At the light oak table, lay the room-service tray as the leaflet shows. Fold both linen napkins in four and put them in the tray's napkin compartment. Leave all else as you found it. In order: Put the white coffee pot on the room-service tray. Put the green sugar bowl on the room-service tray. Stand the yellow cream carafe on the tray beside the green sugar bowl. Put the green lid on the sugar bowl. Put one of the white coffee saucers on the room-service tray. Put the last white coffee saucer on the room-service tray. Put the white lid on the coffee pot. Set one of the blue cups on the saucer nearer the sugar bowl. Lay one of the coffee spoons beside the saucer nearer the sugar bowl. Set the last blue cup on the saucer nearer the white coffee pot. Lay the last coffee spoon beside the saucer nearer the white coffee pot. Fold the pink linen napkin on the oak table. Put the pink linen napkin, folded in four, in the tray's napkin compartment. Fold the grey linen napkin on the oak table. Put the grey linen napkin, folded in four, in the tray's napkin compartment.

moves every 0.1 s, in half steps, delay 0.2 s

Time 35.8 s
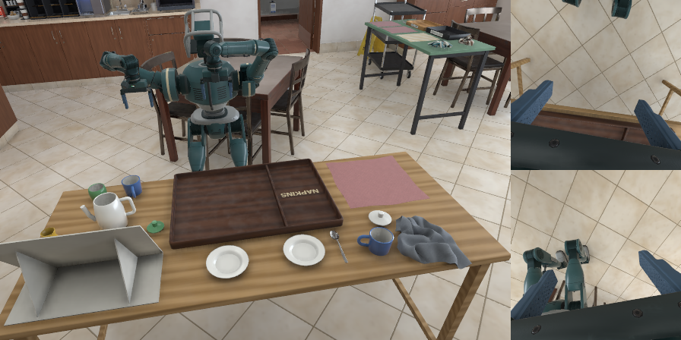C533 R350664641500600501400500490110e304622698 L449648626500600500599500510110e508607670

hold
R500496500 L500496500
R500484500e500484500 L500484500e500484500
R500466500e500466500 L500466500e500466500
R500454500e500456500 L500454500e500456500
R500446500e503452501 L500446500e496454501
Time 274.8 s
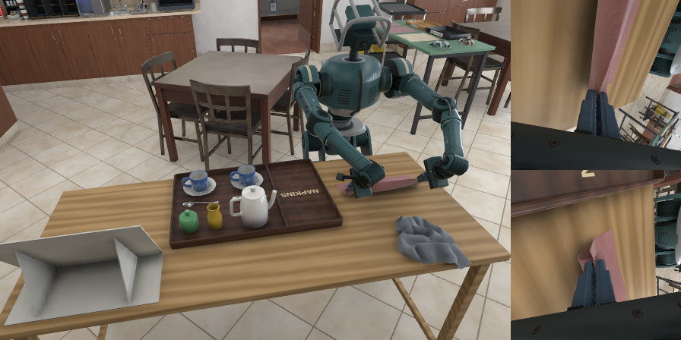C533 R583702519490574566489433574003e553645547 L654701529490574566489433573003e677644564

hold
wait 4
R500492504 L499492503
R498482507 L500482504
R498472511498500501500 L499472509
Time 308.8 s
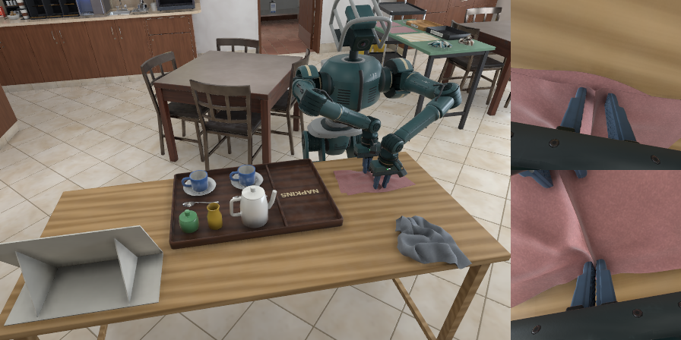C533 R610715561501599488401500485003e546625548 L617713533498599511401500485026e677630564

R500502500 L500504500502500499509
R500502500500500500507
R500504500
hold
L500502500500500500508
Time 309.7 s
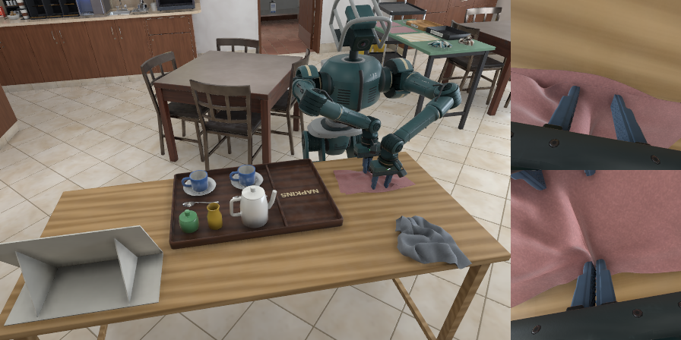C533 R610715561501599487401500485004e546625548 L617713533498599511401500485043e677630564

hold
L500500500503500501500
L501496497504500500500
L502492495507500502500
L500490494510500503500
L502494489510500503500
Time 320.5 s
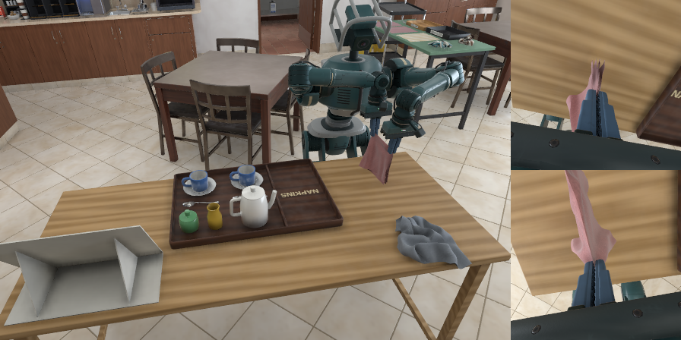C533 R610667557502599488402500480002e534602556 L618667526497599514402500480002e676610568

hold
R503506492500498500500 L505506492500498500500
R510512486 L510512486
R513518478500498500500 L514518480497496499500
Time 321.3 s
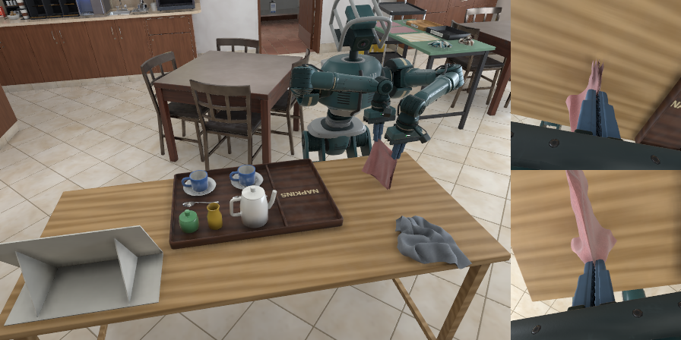C533 R613672552503599489403500477002e537605554 L622671521497599513403500477002e676613568

R520526469499496498500 L520526469497496499500
R517526472500496500500 L519522471498496501500
R516522475 L516520475498496501500
R514516480498498501500 L512516481
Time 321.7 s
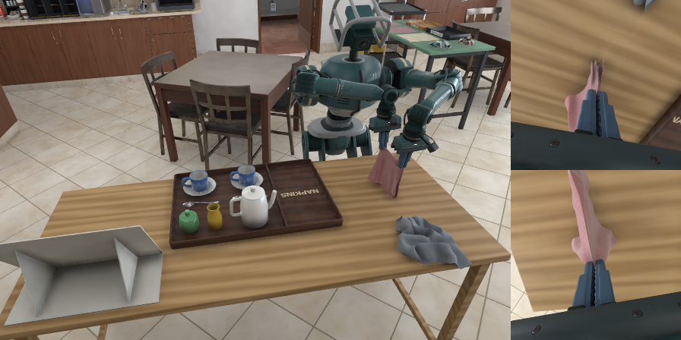C533 R617677545503599489403500474002e541609552 L626676514497599512403500474002e675617566

R510512486 L508512486
L506506493
hold
L500500500500498500500
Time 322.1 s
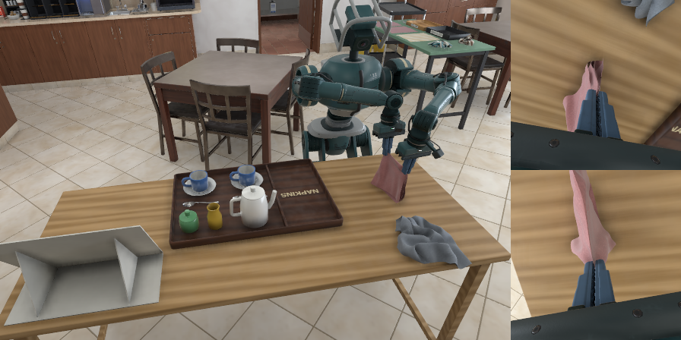C533 R620681541503599488404499473002e544612551 L629680510497599511404500473002e674620565

hold
hold
hold
hold
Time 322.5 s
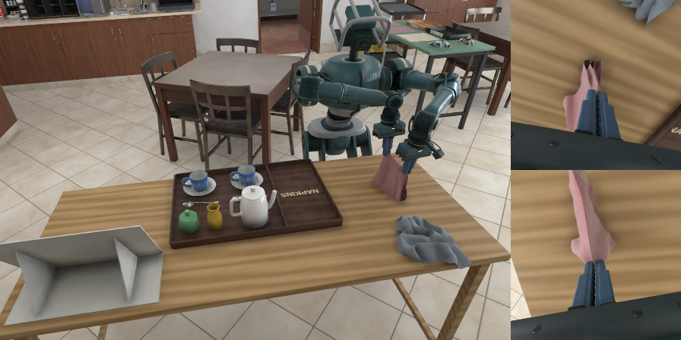C533 R620681541503599488404500473002e544612551 L629680510497599511404500472002e674620565

hold
hold
hold
hold
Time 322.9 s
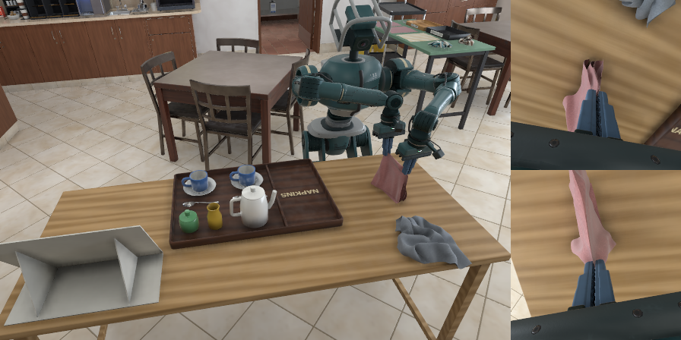C533 R620681541503599488404500473002e544612551 L629680510497599511404500472002e674620565

B500499500
B501495498
B502490497
B504484495
B505479493
L499500498 B505475492
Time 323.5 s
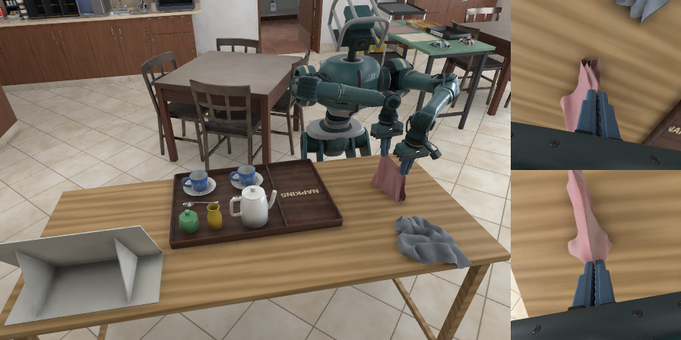C533 R617681540503599488404499474002e542612550 L626680509496599511404500473002e672620564

B506471491
B507468490
B507466489
B507464488
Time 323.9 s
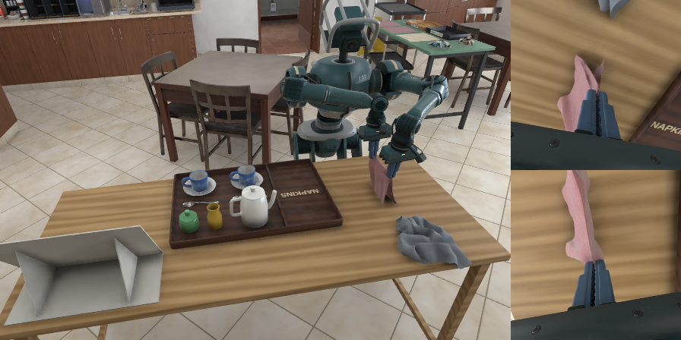C533 R603681536502599488403499476002e530612548 L611679505497599511403500475002e660620559

B508463488
B508464488
B507465488
B507466489
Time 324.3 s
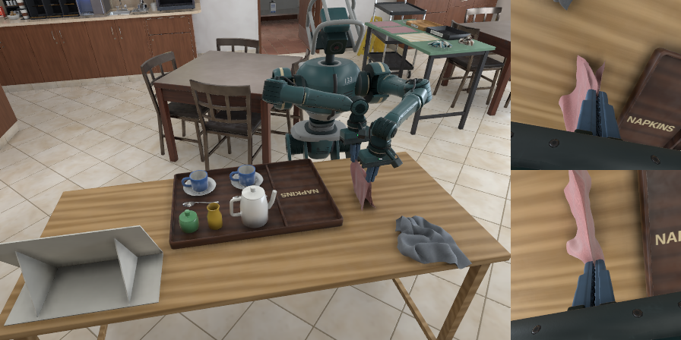C533 R584681531502599488402500480002e511612546 L591680499497599512402500479002e642620552

B507468490
B506472491
B505476492
B504480494
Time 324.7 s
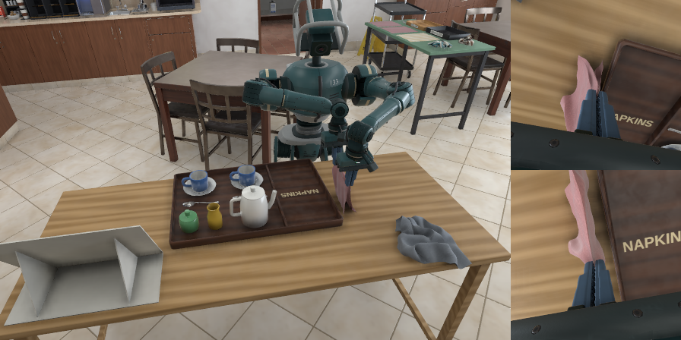C533 R566681526502599488401500483002e494612544 L572680495498599512402500482002e624620545

B503485495
B502490497
hold
hold
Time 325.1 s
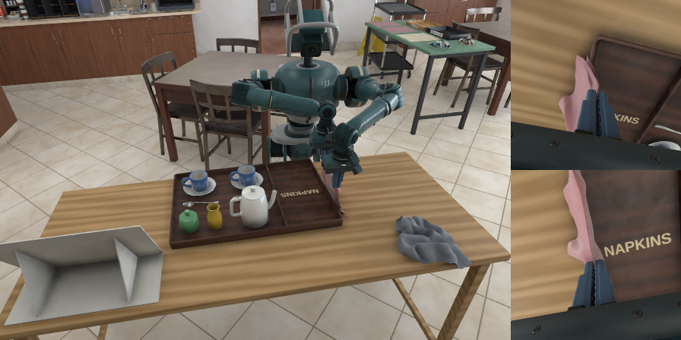C533 R556681524502599488401500485002e483612543 L562680493498599512401500484002e614620542

hold
hold
hold
hold
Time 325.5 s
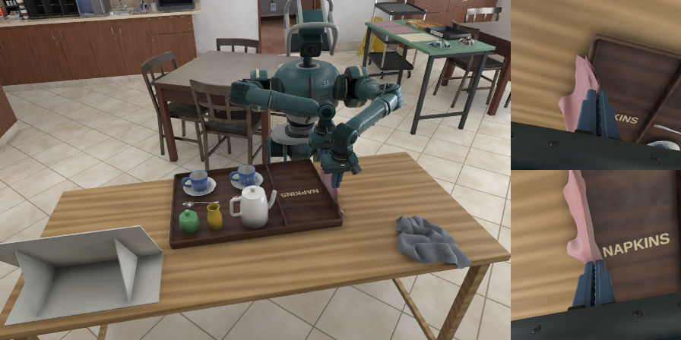C533 R556681524501599488401500485002e482612543 L561680492498599512401500484002e613620542

hold
R493502498 L496502500
R487504499 L489504498
R481508496 L481508496
R477510496499500498500 L480510497500502500500
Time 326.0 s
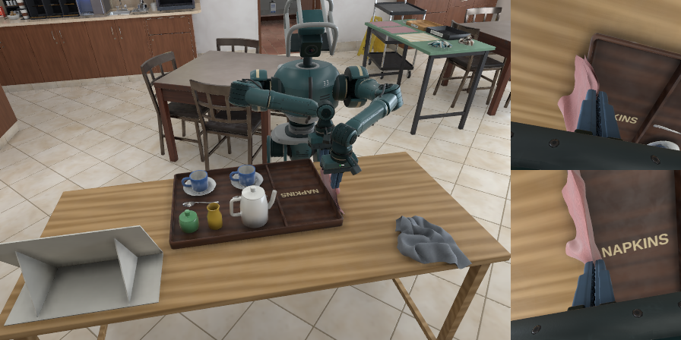C533 R555681524501599488401500485002e481612543 L561680492498599512401500484002e612620542

R474512495 L477510496
R474512495501500497500 L477512496
R474512495501500497500 L477514496499500503500
R474512495501502497500 L477514496
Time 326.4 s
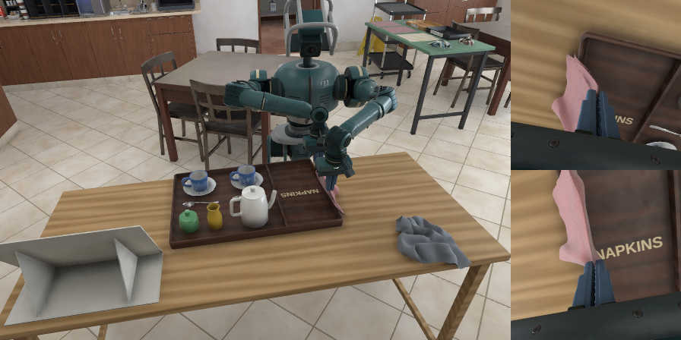C533 R550683523503599488401501485002e477613543 L556682492498599512401500485002e608622541

R475514497501502497500 L477514496
R475516497501500497500 L477514496501502502500
R477516496499500496500 L477516496
R477516496500500496500 L477516496499500503500
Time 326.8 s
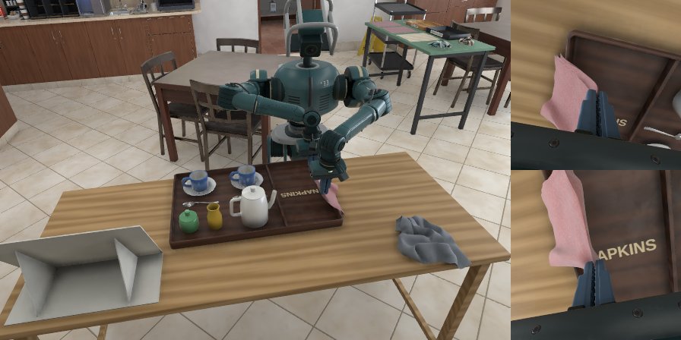C533 R545686523505599489401503485002e471615544 L551685491497599512401499485002e603624541

R478516498500500496500 L477518496499500503500
R477518496500500496500 L479518495500500504500
R479520495500500494500 L478520498500500504500
R480520497502500493500 L478520498498500505500
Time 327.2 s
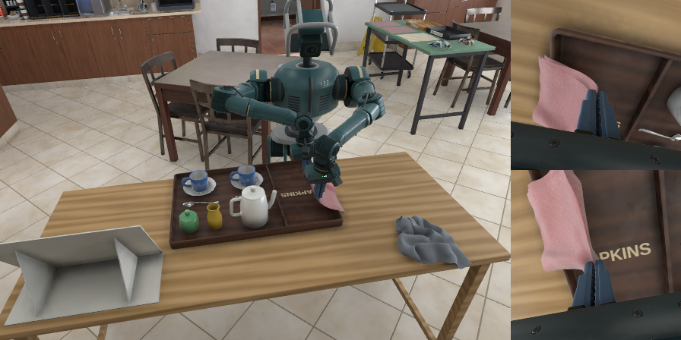C533 R540690522508599489401506485002e465618545 L546689490495599512401497485002e598628541

R480518497502500493500 L478520498
R480520497 L479518495499500503500
R477520496500500496500 L480520497500500504500
R479518495500500494500 L478520498
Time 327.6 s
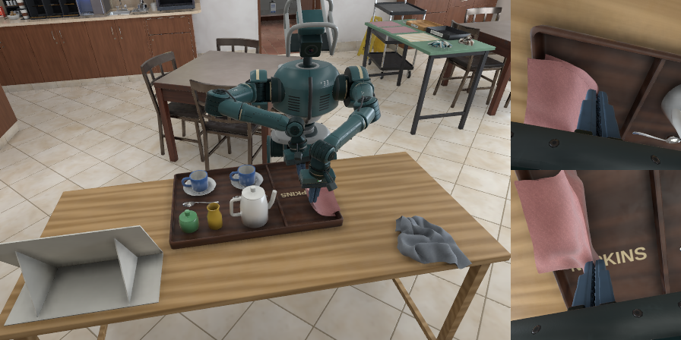C533 R535694521513599490402511485002e458622547 L542693489492599511401494485002e594631541

R479518495500500494500e475510512 L477518496499500503500
R478518498502500493500e477508513 L478518498500500504500
R478518498502500493500 L480518497
R479518495 L480518497500500504500
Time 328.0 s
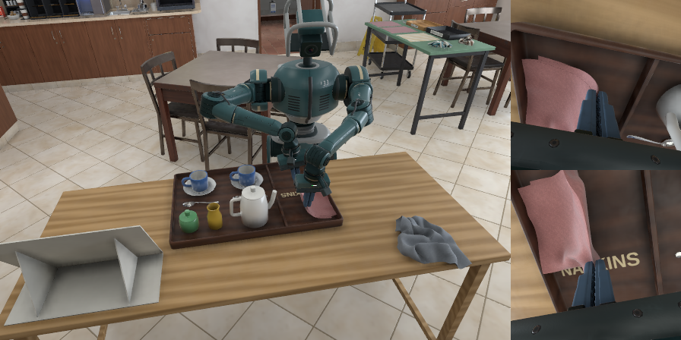C533 R530698520517598490402515485002e453625549 L537697489490599511401491486002e589635541

R479518495500500496500 L477518496
R480520497502500493500 L479518495499500503500
R480518497502500493500 L480518497499500503500
R482514498500500496500 L481516496499500503500
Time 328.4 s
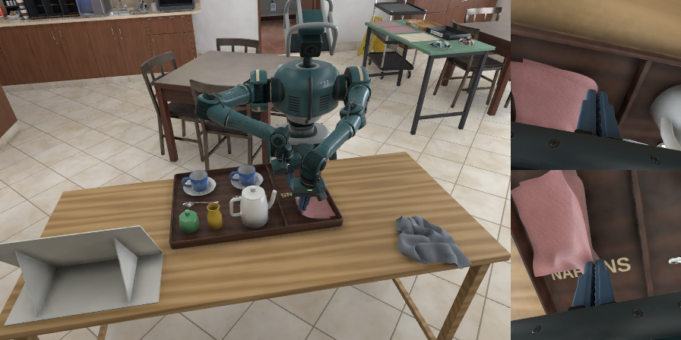C533 R526702519521597491403520485002e448627552 L532701488487599511402488485002e583639543

R487512499500500496500 L486512497499500503500
R491510499 L489508500499500503500
R495504498 Le480508510
Le482506509
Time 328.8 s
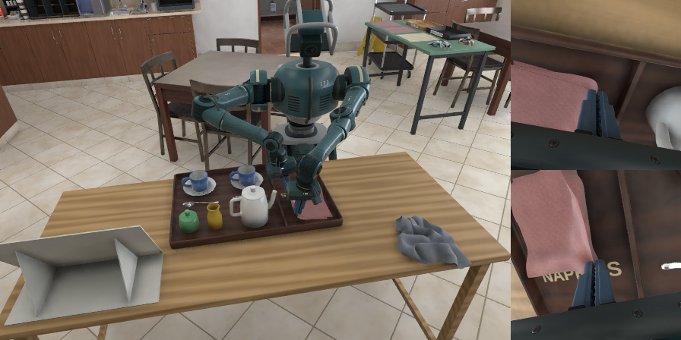C533 R522706519525596492404524485002e444631555 L529704487485598510402487485002e575643546

Le480506510
L499500498e480506510
hold
hold
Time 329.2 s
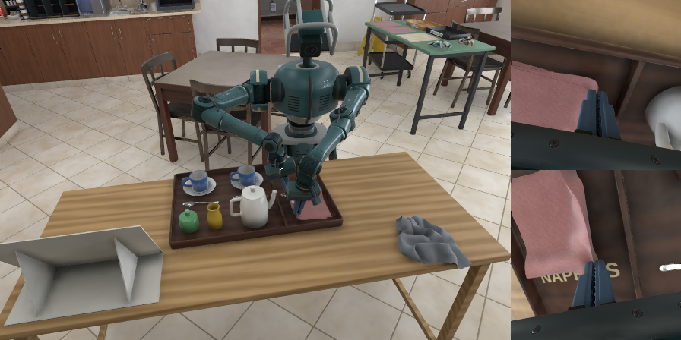C533 R522706519525596492404524485002e443631555 L528705487485598510402486486002e575643546

hold
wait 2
R500502500501500497500
R497502499500500494500 L498502501501500502500
R496504500500502489500 L496502500
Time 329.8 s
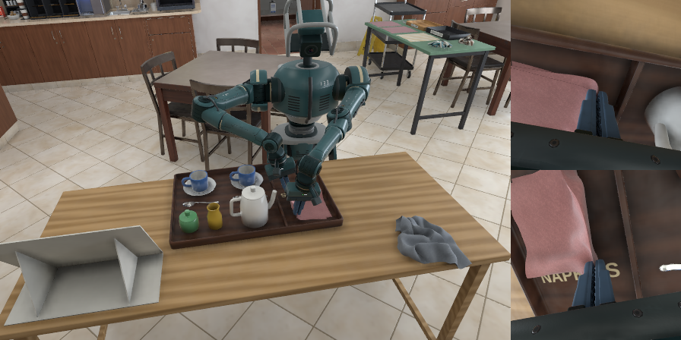C533 R522706519526596492404524485002e443631555 L528705487485598510402486486002e572644548

R494504500501502487500 L494504500499500503500
R494506500503500486500 L494504500499500503500
R495506498503500486500 L497504499
R495506498503500486500 L497502499501500502500
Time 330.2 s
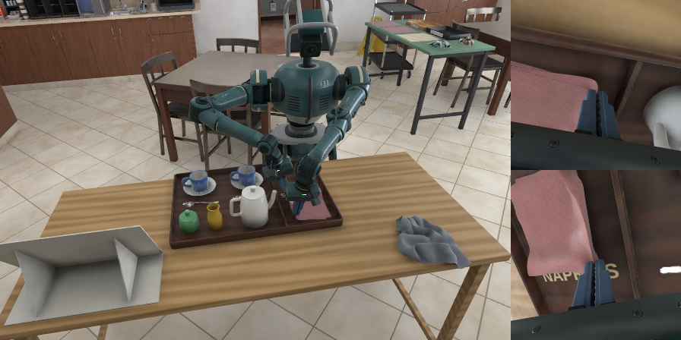C533 R521707519533594492406532486002e440633558 L527705487483598510402485486002e572644548

R495504498501500487500 L498502501501500502500
R496502500501500491500 L498500501
hold
L500500500
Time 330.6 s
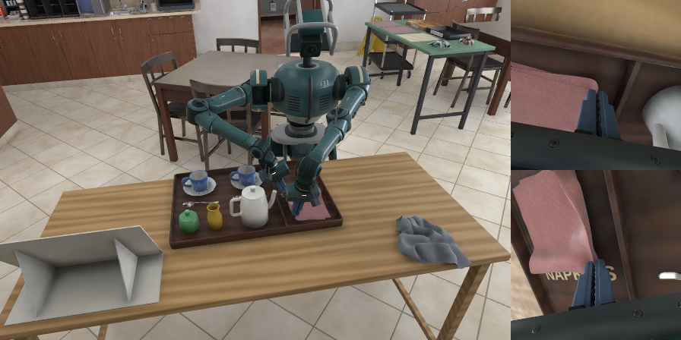C533 R520708519542590494410541487002e437636561 L527706487482598510402484485002e572645548

hold
hold
R500502500499500498500 L497502499e509494496
R498502501500500496500 L499504498501498502500e509494496
L503504497501498502500e508494499
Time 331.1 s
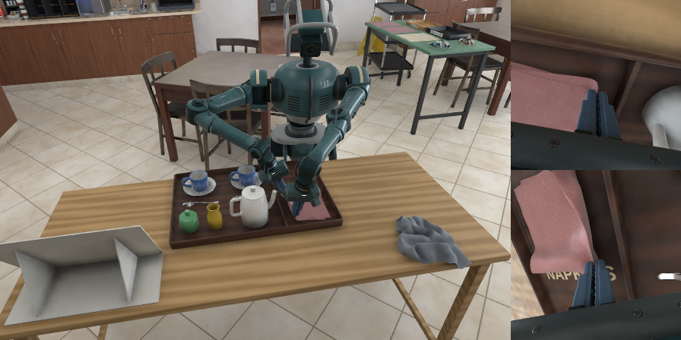C533 R520708519543590494410542487002e436637562 L527706487482598510402483485002e572645548

hold
hold
hold
hold
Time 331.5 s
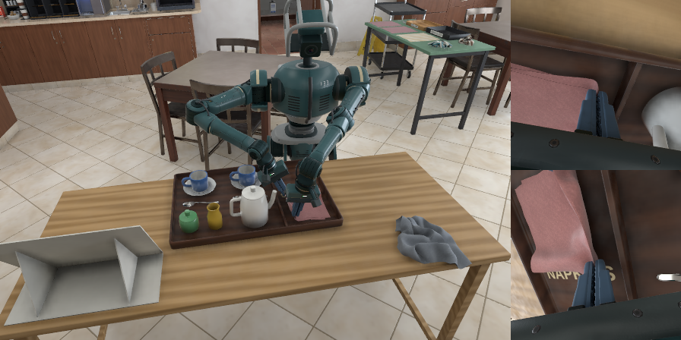C533 R520708519545589494411544487002e435637562 L527706487481598509403482485002e573644547

R509496501500500500516 L500500500500500500515
R516494503
R511494502
hold
hold
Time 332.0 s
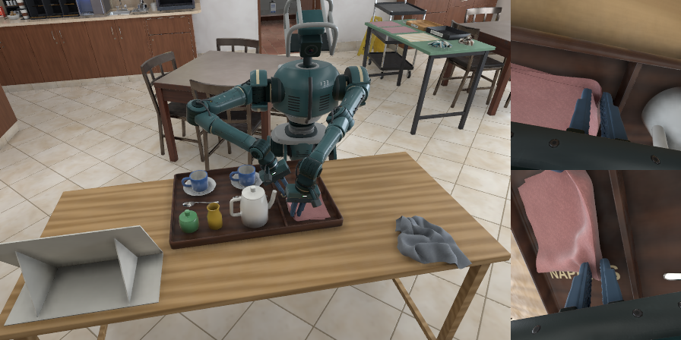C533 R522707519545589494411544487018e436637562 L527706487481598509403482485017e573644547

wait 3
R496494500 L496492501
R489486500 L496482501500502500500
R485478501 L496474501
R486472503e491496505 L500472500e518486491
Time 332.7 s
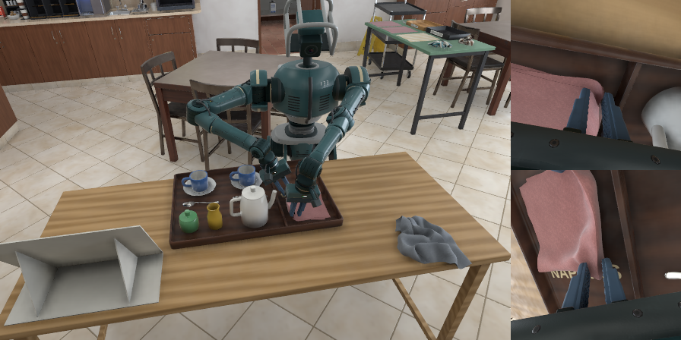C533 R521707519545589494411544487018e436637562 L527706487481598510403482485017e573644547

R491470504e493482509 L503470501e532482488
R496470506499500503500 L504468500501498502503
R498470507499500509500 L508468505499500503500
R500474511499500513503 L513474512500500504500
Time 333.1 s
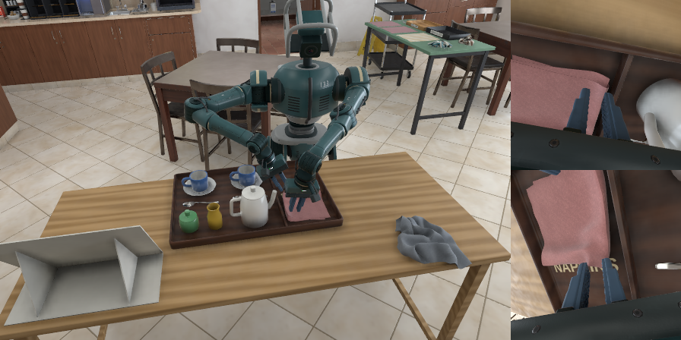C533 R519701520545589494411544487018e434635564 L526700487481598510403483486017e576640546

R502476512497500516500 L518474513500500506500
R505480513497500516500 L518478514499500509500
R504486511499500515500 L518484513
R505490507498500511500 L514488508500500504500
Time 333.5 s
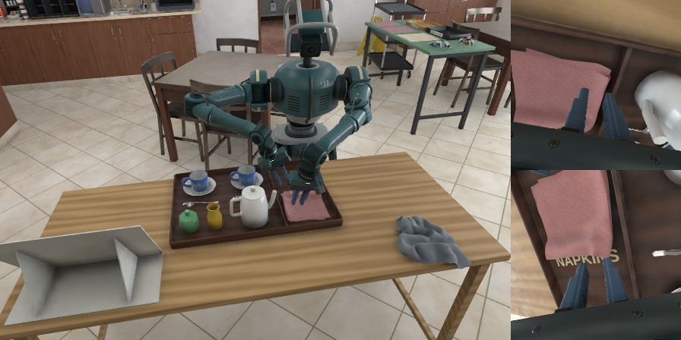C533 R519695521537593493408536487021e435630563 L529694489478597509403479485020e589633542

R503494503498500507500 L506494504
hold
hold
hold
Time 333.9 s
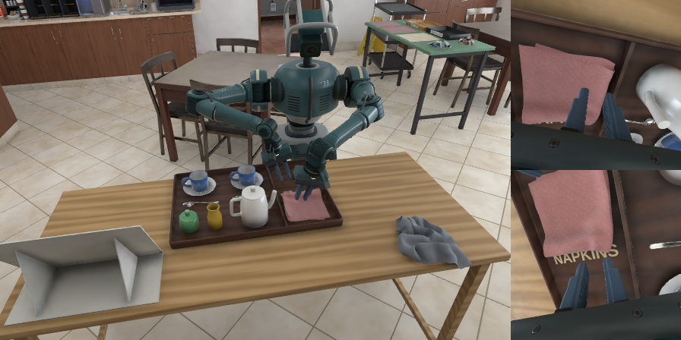C533 R520693523529595492405527486021e438626561 L532691491474596508404476486020e597630540

hold
hold
R502500499
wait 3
R503502501501500502504 L515494501496498500503
R505502502502498506510 L531488503491498499500
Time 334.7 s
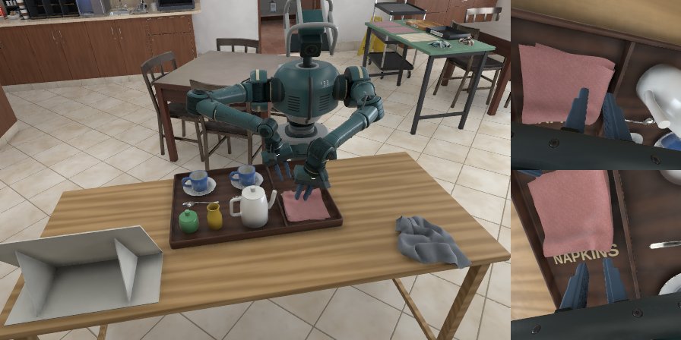C533 R520693523529595492405527486021e438626561 L532691491474596508404476486020e597630540

R507502502504498509500 L550482502487496499500
R509502501503498514507 L560480505482496498500
R511504500503498514500 L568480504478496498500
R513504499502500512506 L572484505478494498503
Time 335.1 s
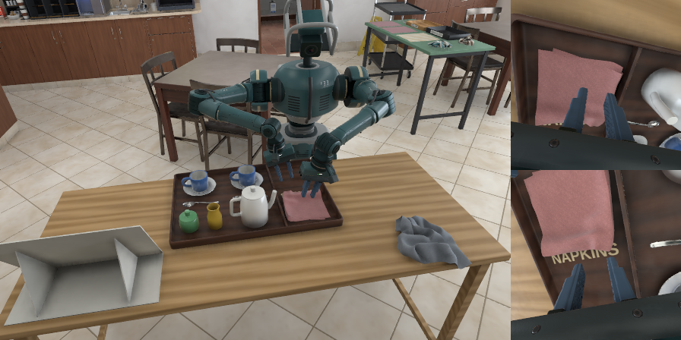C533 R521693523524597494404523486035e440625559 L540688491475597500404476485023e606625540

R515504499502500512500 L574490504477494496500
R517506500500500511508 L574496504476496494500
R521508499498500511500 L574500504476496494500
R525508497498500511508 L575504506476496492500
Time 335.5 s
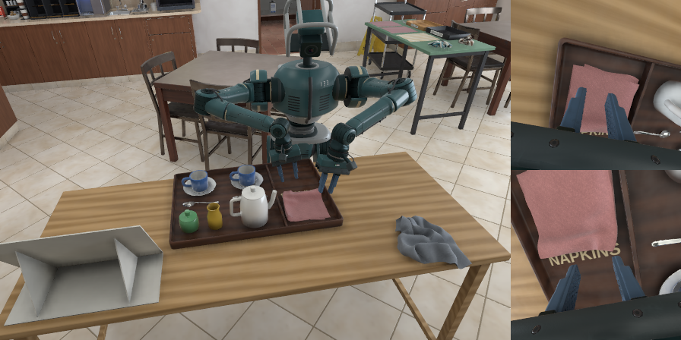C533 R524694523514599495402514485048e447623554 L555685492478596482404475486026e624616544

R528508496500500511500 L577504505475496490500
R526510496499500509506 L579504504475496490503
R525512497498500507500 L576506503475494490500
R525512497498500507504 L576508503474494488500e552504530
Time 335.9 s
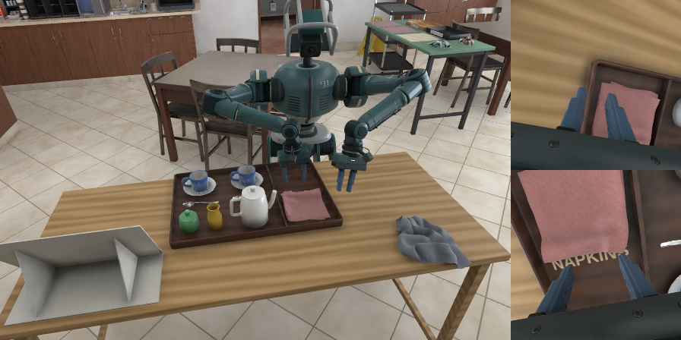C533 R529696522506600494401505485064e455622549 L572686493484592463403478488026e638611551

R519512495 L574508504476496488500e556520528
R514512497499500503503 L575510501481496488500e557534527
R509512496 L574512498482496487500e553538527
R507512497 L573514496482496487500e552542530
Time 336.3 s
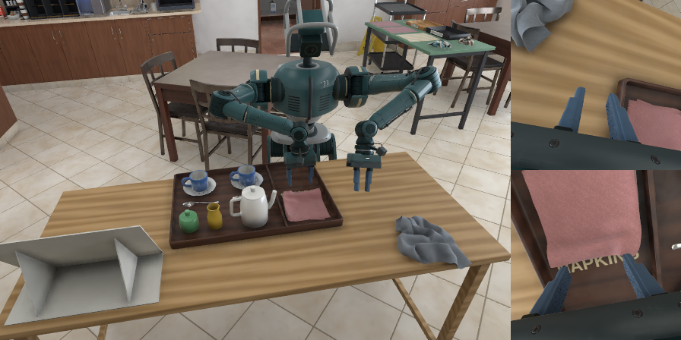C533 R534698522502600493401501485073e463622545 L588687494493584447402484487029e650611558

R506514498 L574518493482494487500
R504516499500500500503 L573524489484494487500
R502516499 L566526488488496485500e529538519
R501514497 L558524489489496487500e526540518
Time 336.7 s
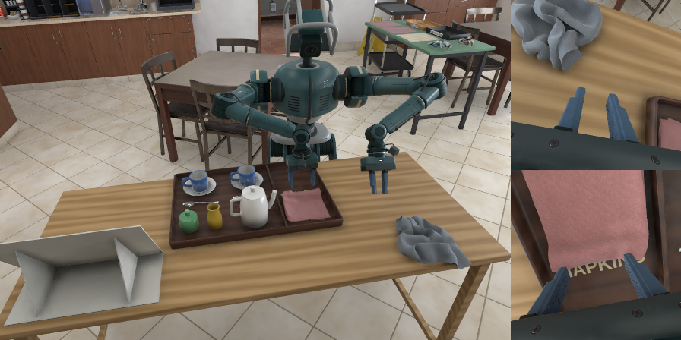C533 R535701521501600493401500485076e465624544 L604691493503577436401491485029e661619564

R501512497 L546520491492496490500
R500508500 L531514492495498493500
R500504500 L516506496
L506502500499500498500
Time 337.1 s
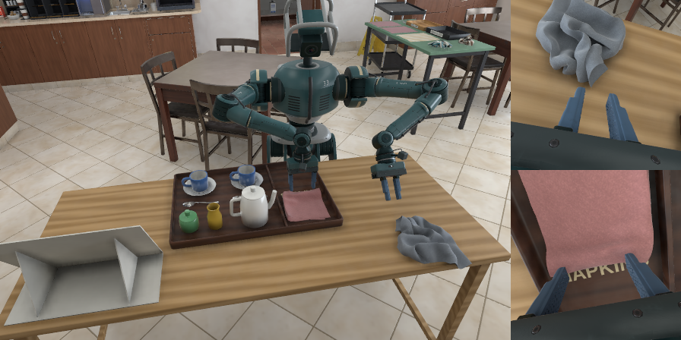C533 R536704521501600493401500485076e466625543 L616696491511572431401499483029e666626568

hold
hold
R500502500
R500510500
R500520500
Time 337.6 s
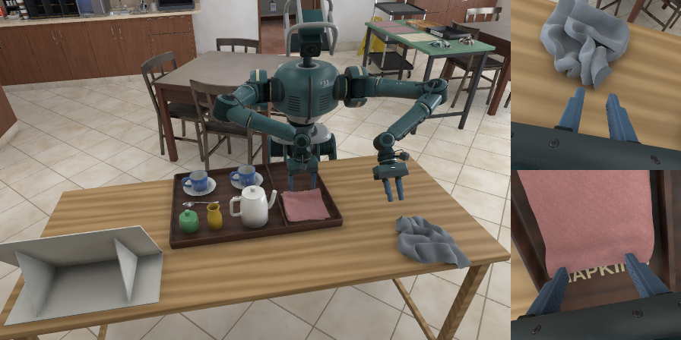C533 R536704521501600493401500485076e466626543 L617696491512571430401500483029e667627569

R500524500
R500522500
R500520500
R499516498
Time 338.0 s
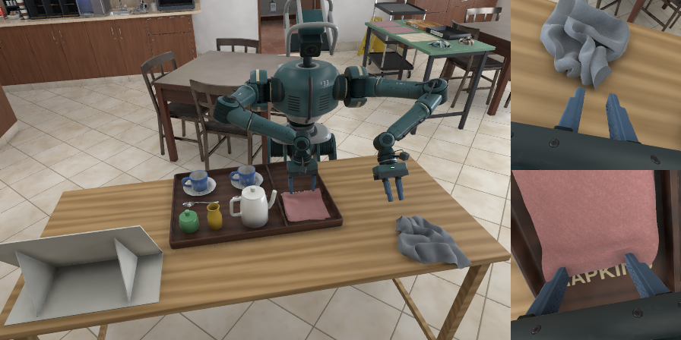C533 R536708521502600493401500485076e466627543 L617696491512571430401500483029e667627569

R499510498
R500506500
R500506500
R500506500
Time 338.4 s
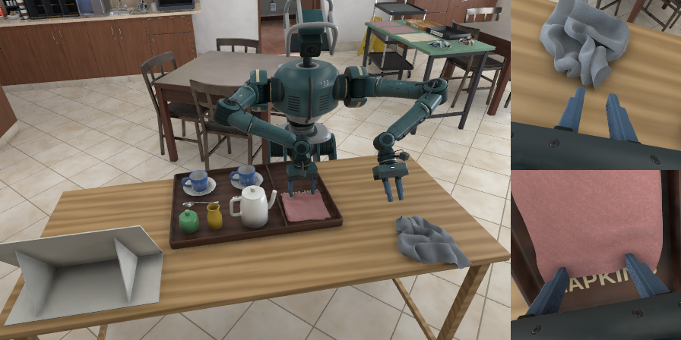C533 R535711521501600493401500485076e467629542 L617696491512571430401500483029e667627569

hold
hold
R500502500
R500504500
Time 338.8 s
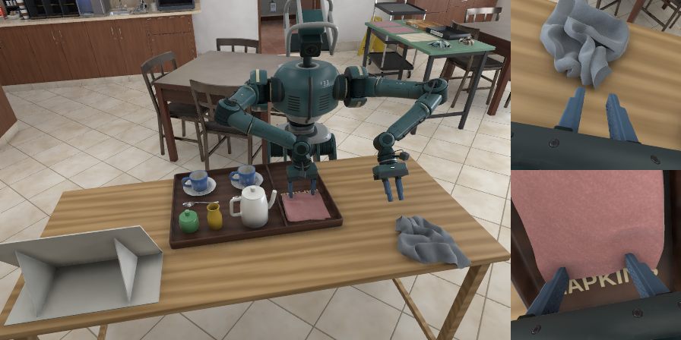C533 R535712520501600493401500485076e467630542 L617696491512571430401500483029e666627569

hold
hold
R501494502 L499502496498498501500
R501482502 L498506494496498500497
R500470500 L497508493496498500500
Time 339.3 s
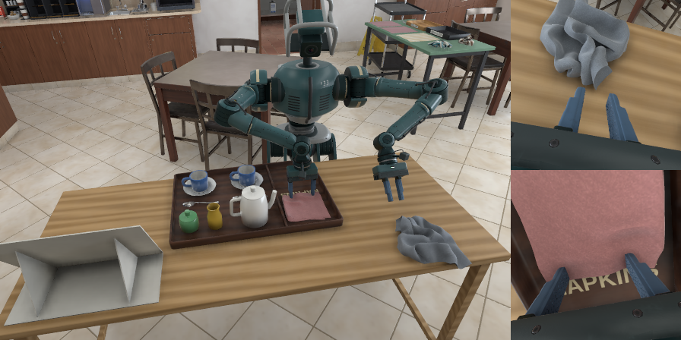C533 R535712520501600493401500485076e467630542 L617696491512571430401500483029e666627569

R499464498 L498508490495498498500
R500462500 L498508488493498498500
R500462500 L498510488493498498500
R500466500 L498510490
